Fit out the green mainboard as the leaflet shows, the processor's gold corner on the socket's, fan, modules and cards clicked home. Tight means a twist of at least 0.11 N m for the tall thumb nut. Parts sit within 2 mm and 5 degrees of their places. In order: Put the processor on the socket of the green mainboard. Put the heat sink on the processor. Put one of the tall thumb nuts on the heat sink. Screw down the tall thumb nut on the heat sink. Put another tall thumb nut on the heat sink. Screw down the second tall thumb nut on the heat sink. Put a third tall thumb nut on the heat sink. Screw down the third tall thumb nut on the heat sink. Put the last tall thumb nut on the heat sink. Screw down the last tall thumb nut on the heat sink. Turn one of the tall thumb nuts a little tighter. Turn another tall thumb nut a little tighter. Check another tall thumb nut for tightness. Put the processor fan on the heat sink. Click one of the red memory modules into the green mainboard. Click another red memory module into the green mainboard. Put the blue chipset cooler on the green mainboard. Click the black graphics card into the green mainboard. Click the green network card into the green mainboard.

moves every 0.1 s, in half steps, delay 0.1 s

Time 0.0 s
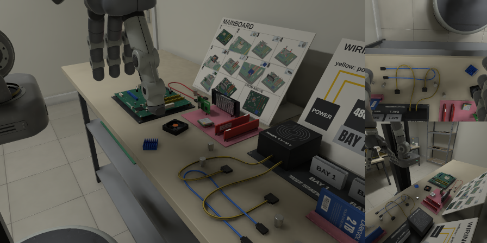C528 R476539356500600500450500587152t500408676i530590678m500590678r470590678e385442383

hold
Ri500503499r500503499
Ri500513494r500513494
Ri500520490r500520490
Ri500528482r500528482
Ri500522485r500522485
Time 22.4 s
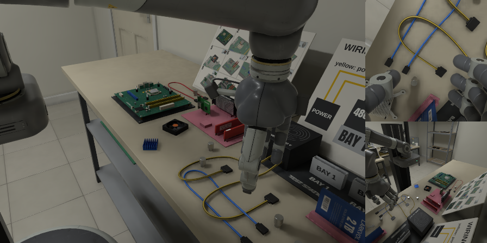C528 R532581350499600502546499589075t500449676i530547678m500548678r470548678e436496330

R544502393497520499500e528528507
R545500395497520499500e537530514
R544504399497520499500e545536520
R540512409497518499500e549542523
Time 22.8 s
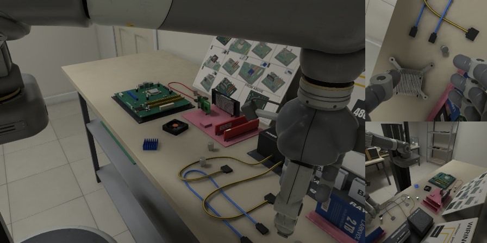C528 R542581326499600502560499580075t500450676i530547678m500548678r470548678e443502332

R531526425497514499500e543546520
R517540460496508499500e524538508
R507544489
R503526501
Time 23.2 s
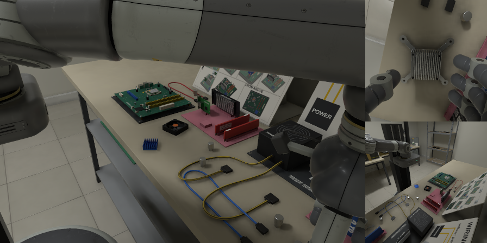C528 R547588313499600501567500574075t500450676i530547678m500548678r470548678e452512336

R501508502499500498500
hold
hold
hold
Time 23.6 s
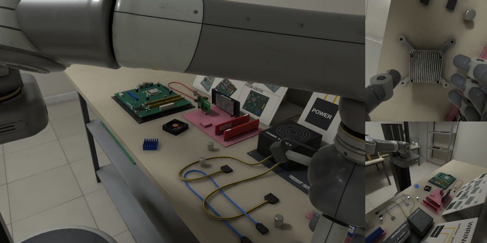C528 R547590313500600501567500574075t500450676i530547678m500548678r470548678e452514335

hold
R500522500
R500542500
R500550500
R500542500t500504500i500496500m500496500r500496500
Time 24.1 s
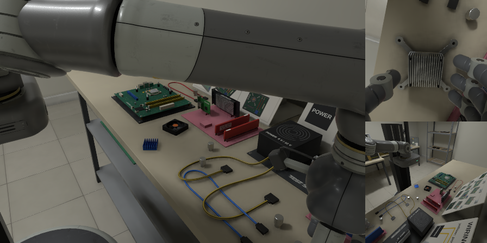C528 R547595313500600501567500574075t500450676i530547678m500548678r470548678e452516335

R500524500t500512500i500488500m500488500r500488500
Rt500512500i500488500m500488500r500488500
Rt500512500i500489500m500488500r500488500
Rt500502500i500499500m500499500r500499500
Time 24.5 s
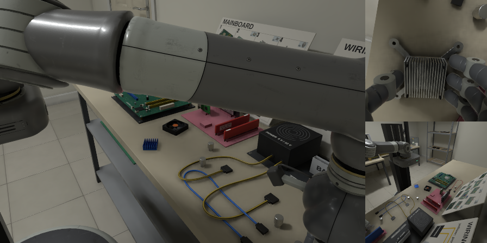C528 R548601313500600501567500574059t500457676i530539678m500539678r470539678e452518334

Rt500505498i500499499m500499499r500500499
Rt500510498i500497499m500497499r500497499
Rt500513497i500494499m500495499r500495499
Ri500494499m500494499
Rt500513498i500491499m500491499r500492499
R500496500
R500476500
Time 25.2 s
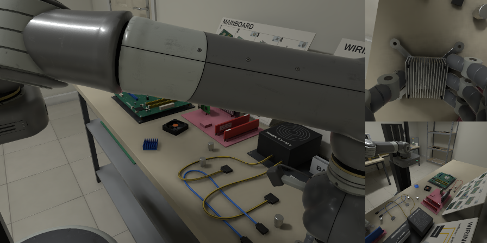C528 R548601313500600501567500574053t500461676i530537678m500537678r470537678e452518334

R499450503t500514497
R496420508e493462505
R493406517498498501500
R481426547498490501500e474432503
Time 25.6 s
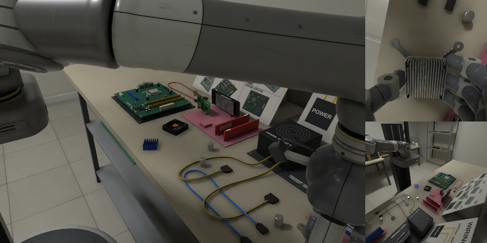C528 R547588314500600500567500574053t500460676i530536678m500536678r470536678e451513335

R467456580500484500500e457428494
R458478596500482500500e455440488
R456492603503480501500e458454490
R456500607503478501500e466464493
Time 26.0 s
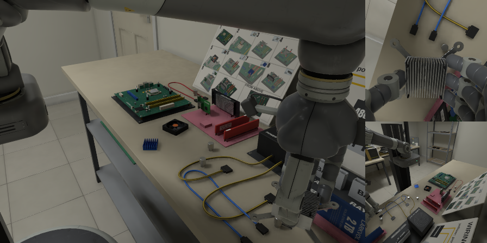C528 R540579332500600499557501582053t500460676i530536678m500536678r470536678e443499334

R456498607501480502500e471470497
R456498607501480502500e479474501
R456498607503478501500e484476504
R456498607503478501500e489480506
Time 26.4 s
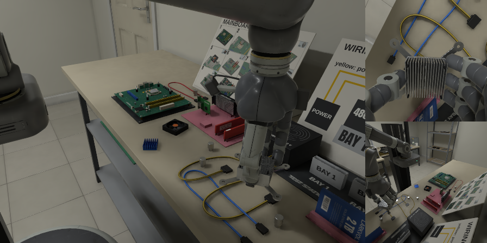C528 R530579356500600499543501590053t500460676i530536678m500536678r470536678e436491333

R458498607503480501500e495482508
R458498607503480501500e500484513
R456498607502480499500e505486515
R456498607500480500500e511488517
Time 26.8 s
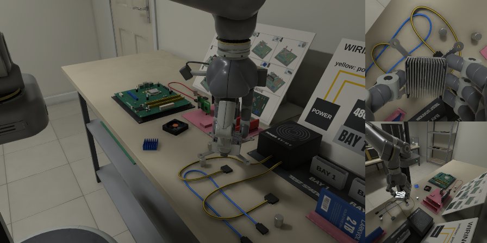C528 R520579380500600499528501596053t500460676i530536678m500536678r470536678e435486335

R457498605501478502500e516490522
R458500607503478501500e521492524
R458498607503480501500e524494525
R457498605500480500500e528494530
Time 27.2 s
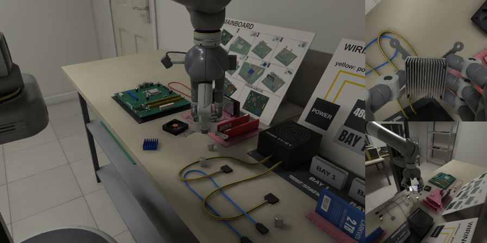C528 R510579404500600500512500599053t500460676i530536678m500536678r470536678e438484340

R455500605500478500500e532496535
R456498607503478501500e535498538
R456498607503480501500e537498544
R457498605501480502500e539500550
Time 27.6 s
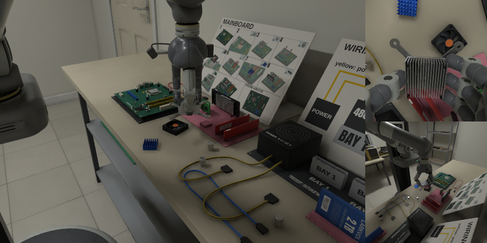C528 R500579428500600499495501600053t500460676i530536678m500536678r470536678e445482348

R457498605500480500500e541502555
R458498607502480499500e541502560
R456498607503478501500e540504564
R455498605503478501500e538506571
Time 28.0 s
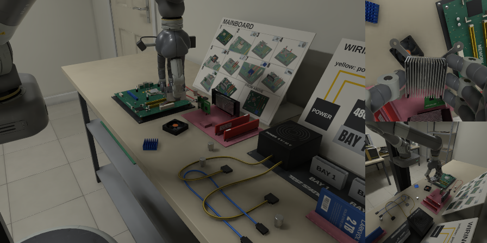C528 R490579451500600499479501598053t500460676i530536678m500536678r470536678e454482362

R457498605502480499500e536506576
R457498605502480499500e534508581
R457498605502480499500e530510585
R457498605500478500500e525510589
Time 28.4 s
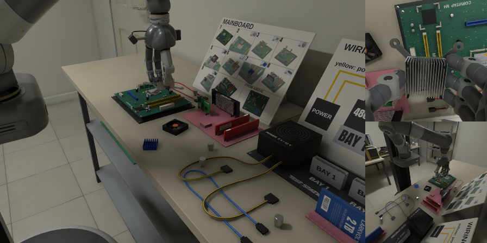C528 R480579475500600499464501593053t500460676i530536678m500536678r470536678e462483379

R457500605500478500500e520512593
R462510595503482501500
R467520580503486501500
R480534545502490499500
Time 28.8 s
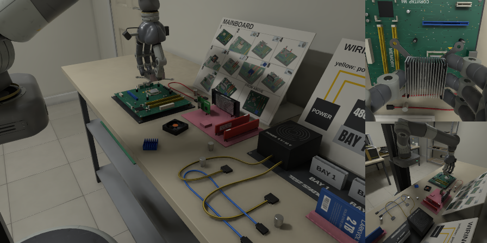C528 R471581497499600499450501587053t500460676i530536678m500536678r470536678e467486400

R493542515
R499530498
Re506512494
hold
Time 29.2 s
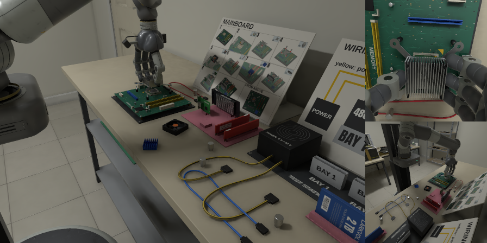C528 R469588501500600499448500585053t500460676i530536678m500536678r470536678e469490407

hold
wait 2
R500500500
R500506500
R500510500501502502500
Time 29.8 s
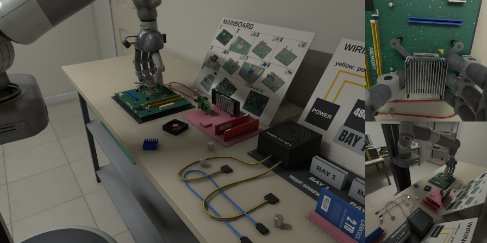C528 R469588501500600500448500585053t500460676i530536678m500536678r470536678e470491407

R499510498
R501508497
R500506500
R500506500
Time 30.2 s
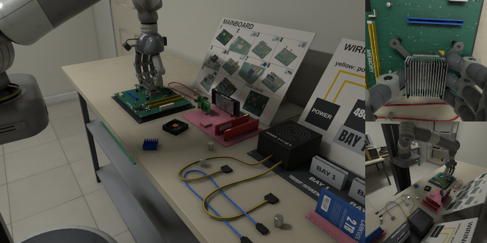C528 R469591501499600500448500586053t500460676i530536678m500536678r470536678e470493407

R500508500
R500508500
R500506500
R500506500
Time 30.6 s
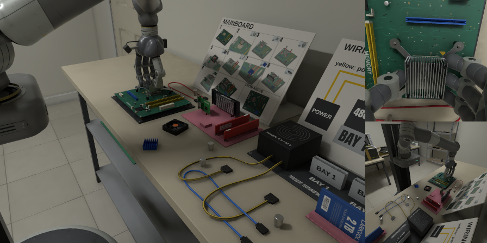C528 R469593501499600500448499586053t500460676i530536678m500536678r470536678e471493407

R500508500
R500506500
hold
R500498500
